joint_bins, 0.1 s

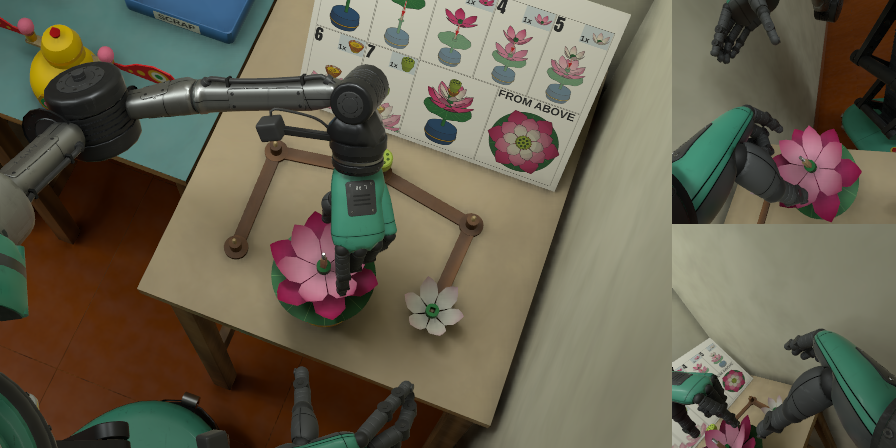R joints 18 14 -41 136 -9 -66 90, 438 64 299, 41 79 -45, 91 -37 18, 96, tips 15 -12 123, 21 106 124, 4 106 125, -13 107 122, -28 104 102. L joints 52 51 -33 88 104 -99 -57, 451 249 211, -17 -5 -98, -1 100 -4, 57, tips 15 3 125, 15 -96 126, 6 -44 74, -10 -40 66, -22 -39 60. Torso joints 299. Base. Camera 378 -141 1343, 7 35 -93, 99 -17 1

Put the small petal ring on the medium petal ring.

128 128 128 128 128 128 128 255 128 128 128 128 128 128 128 128 128 128 128 128 128 128 128 139 115 123 110 120 128 131 138 128 127 128 128 129 128 128 128 128 128 128 128 128 128 128 128 128 128 128
